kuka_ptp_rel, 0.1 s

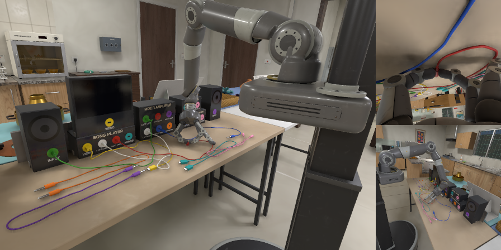R joints 12 67 -20 95 -118 -66 -60, 472 -130 7, -25 44 -87, -94 -32 11, 5, tips 0 -18 157, 30 121 160, 0 10 159, -30 118 163. Torso joints 867. Base. Camera -7 718 437, 47 -82 -32, -86 -51 4

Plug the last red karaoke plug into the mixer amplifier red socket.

PTP_REL {A1 -0.10, A2 -0.70, A3 -0.17, A4 0.41, A5 -0.11, A6 -0.35, A7 0.24}
GRIP(0.0)
SET_thumb({thumb_x 0.0, thumb_y 1.6, thumb_z -0.1})
SET_middle({middle_x 0.0, middle_y -1.5, middle_z -0.4})
